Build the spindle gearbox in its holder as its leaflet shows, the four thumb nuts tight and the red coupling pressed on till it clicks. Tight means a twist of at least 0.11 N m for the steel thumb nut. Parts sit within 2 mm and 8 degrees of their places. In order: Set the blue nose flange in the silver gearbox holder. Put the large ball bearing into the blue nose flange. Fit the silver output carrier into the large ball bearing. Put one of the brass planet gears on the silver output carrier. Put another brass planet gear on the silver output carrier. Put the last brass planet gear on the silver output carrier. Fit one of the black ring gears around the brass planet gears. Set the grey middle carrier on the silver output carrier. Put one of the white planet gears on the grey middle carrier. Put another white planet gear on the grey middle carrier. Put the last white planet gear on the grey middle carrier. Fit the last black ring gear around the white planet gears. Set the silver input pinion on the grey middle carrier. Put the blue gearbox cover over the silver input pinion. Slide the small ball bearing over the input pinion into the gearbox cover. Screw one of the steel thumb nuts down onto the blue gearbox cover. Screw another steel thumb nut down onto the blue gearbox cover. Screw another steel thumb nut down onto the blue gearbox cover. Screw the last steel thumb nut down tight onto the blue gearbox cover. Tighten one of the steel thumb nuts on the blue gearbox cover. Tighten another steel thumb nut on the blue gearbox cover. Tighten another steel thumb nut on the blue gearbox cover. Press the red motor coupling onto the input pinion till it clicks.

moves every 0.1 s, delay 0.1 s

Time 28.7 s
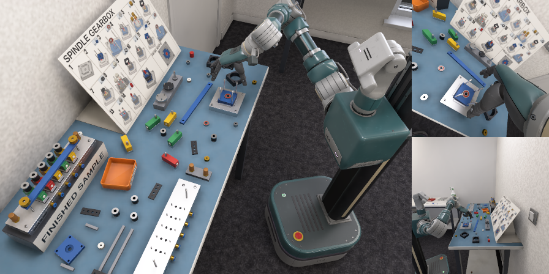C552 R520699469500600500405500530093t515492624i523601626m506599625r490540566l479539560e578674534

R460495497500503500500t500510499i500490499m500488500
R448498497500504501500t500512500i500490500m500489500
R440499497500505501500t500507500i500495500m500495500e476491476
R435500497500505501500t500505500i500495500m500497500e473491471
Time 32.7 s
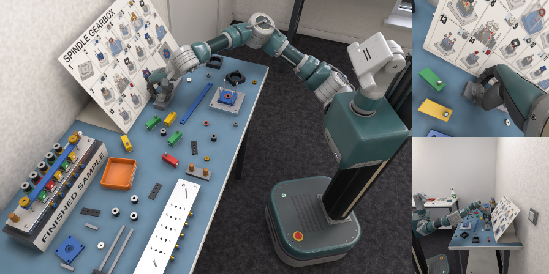C552 R459717467500600500411500546034t515523624i523572625m506572625r490540561l479539555e549676506

hold
R501492500r500501498l500501498
R501485500
R501478499
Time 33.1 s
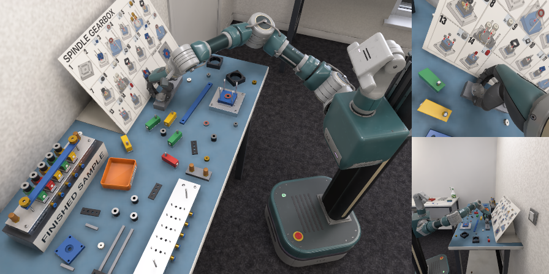C552 R459716467500600500411500546034t515522624i523571625m506571625r491541558l479541552e549676506

R502477499r499501499l500501499
R502474499
R505471499
R513465499r500501499
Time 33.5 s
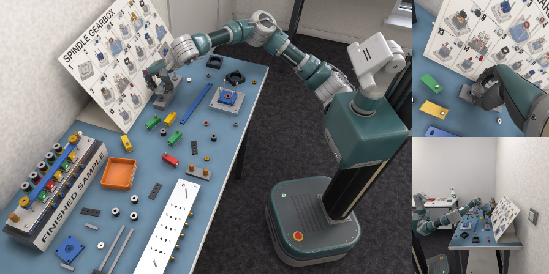C552 R459707467500600500411500546034t515522624i523571625m506571625r490542557l478542551e550673505

R525461499
R543465500e521483516
R559473501501501499500
R569483501
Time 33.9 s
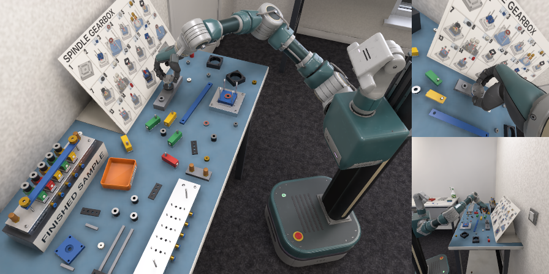C552 R471693467499600500411500546034t515522624i523571625m506571625r490542556l478542551e555667507

R571491500500500499500
R571498500
R569501500e528503529
R562505500
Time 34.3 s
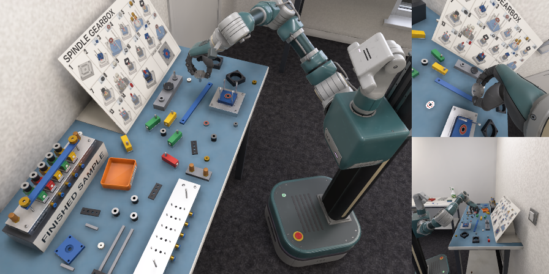C552 R499690467499600500411499546034t515522624i523571625m506571625r490542556l478542551e567666520

R553509500
R539515500
R528518499
R516517499
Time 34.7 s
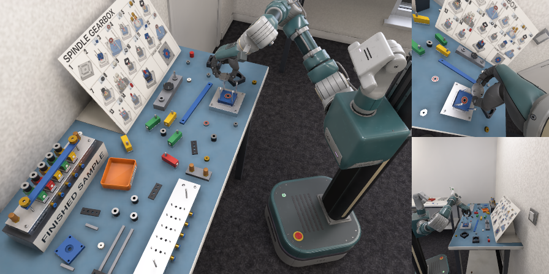C552 R518694468499600500411499546034t515522624i523571625m506571625r490542556l478542551e575668528

R508513499
R502508499
hold
hold
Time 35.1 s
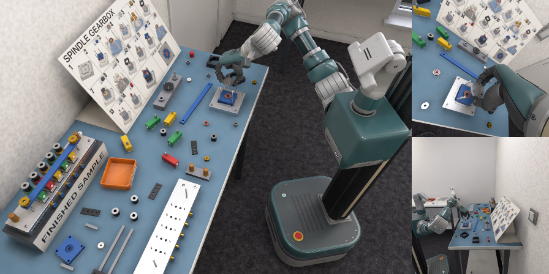C552 R520699468500600500411500546034t515522624i523571625m506571625r490542556l478542551e576671531

R502499499
hold
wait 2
R501506499
R502512500501500500500
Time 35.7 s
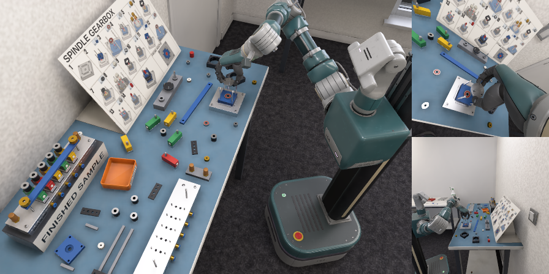C552 R521699468500600500411500546034t515522624i523571625m506571625r490542556l478542551e575671531

R502515500
R502514499
R501511499e502504503
R501508499
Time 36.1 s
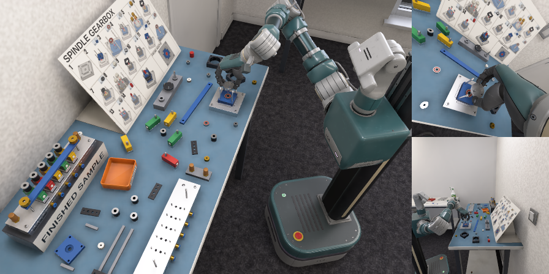C552 R521704468500600500411500546034t515522624i523571625m506571625r490542556l478542551e575673531

hold
R501501499
hold
hold
hold
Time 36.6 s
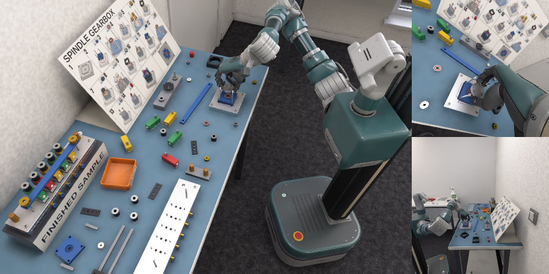C552 R521707468500600500411500546034t515522624i523571625m506571625r490542556l478542551e575673532

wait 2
R501501499500499500500
R501502499
R502504499
R502504499
R501505499
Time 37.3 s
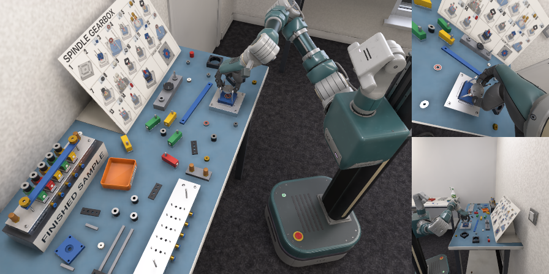C552 R521708468500600500411500545034t515522624i523571625m506571625r490542556l478542551e575674532

R501504499
hold
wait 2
R501500499
hold
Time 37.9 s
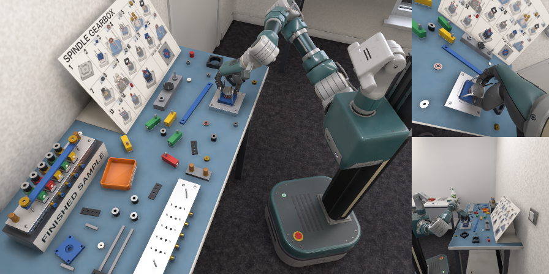C552 R521709468500600500411500545034t515522624i523571625m506571625r490542556l478542551e575674532

hold
hold
R501504499
R501510499
R501512499
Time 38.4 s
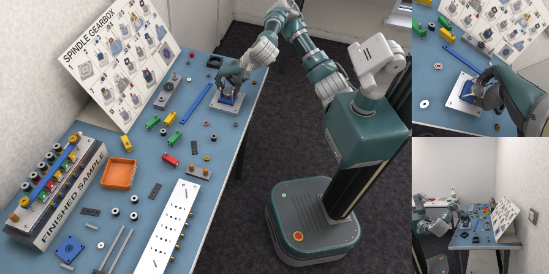C552 R521711468500600500411500545034t515522624i523571625m506571625r490542556l478542551e575675532

R501510499
R501508499
R501506499
hold
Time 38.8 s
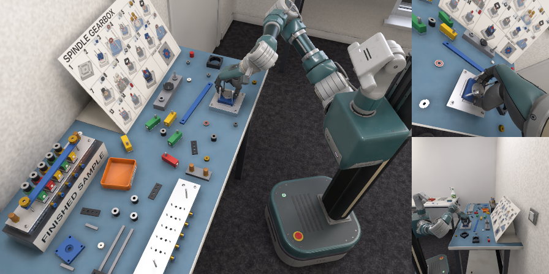C552 R521715468500600500411500545034t515522624i523571625m506571625r490542556l478542551e574676533

R501501499
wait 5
Rt500506499i500498500m500497499
Rt500501500i500500501m500499500
Rt500499500i500501500m500501500
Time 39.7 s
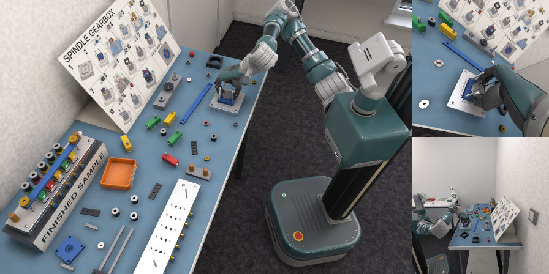C552 R521715468500600501411499545035t515521624i523571625m506571625r490542556l478542551e574677533

Rt500499500i500502500m500502500
Rt500499500i500503500m500503500
Rt500498500i500504500m500504500
Rt500496500i500507500m500506500r500500503l500499501
Ri500508500m500506500r500499505l500498505
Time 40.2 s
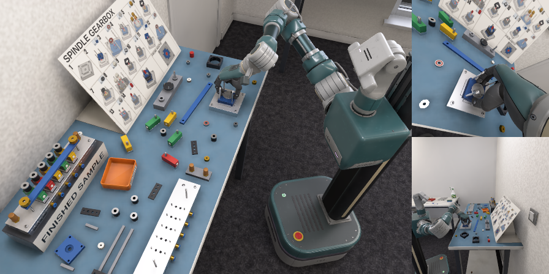C552 R521715468500600500411499545039t515519624i523572625m506574625r490542556l478542551e574677533

Ri500507500m500505500r500497506l500499504
Ri500501500r500498508l500499502
Ri500498500m500503501r500500509l500500502
Rr500500507
